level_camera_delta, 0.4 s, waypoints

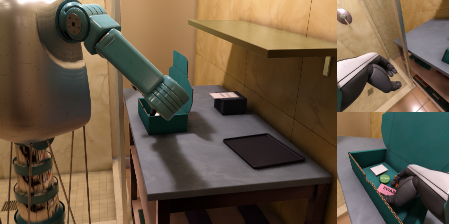R -36 500 1271, -28 90 33, 77 0 64, 24, tips 15 20 125, 15 74 126, 6 43 73. L -359 404 1374, 36 93 -4, 2 -5 -100, 26, tips 15 -26 124, 21 -67 125, 4 -67 125. Base. Camera 526, 0 34 94, 100 -1 0

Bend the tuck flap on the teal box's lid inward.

R502367483520500517499t500500500i500500500m500500501 L500500500500500500501t500500500i500500500m500500500 B500500500
